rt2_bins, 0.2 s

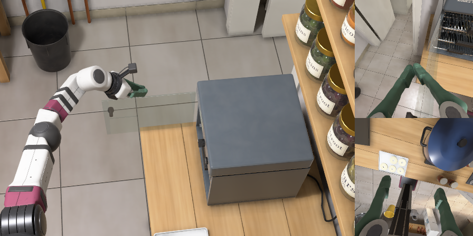R 540 22 418, 0 0 -100, 0 -100 0, 100. L 395 716 204, 69 17 -71, 41 -89 18, 0. Camera 342 -307 1788, 8 50 -86, 99 -13 2

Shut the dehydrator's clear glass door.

0 128 128 128 128 128 128 0 130 95 126 104 122 122 255
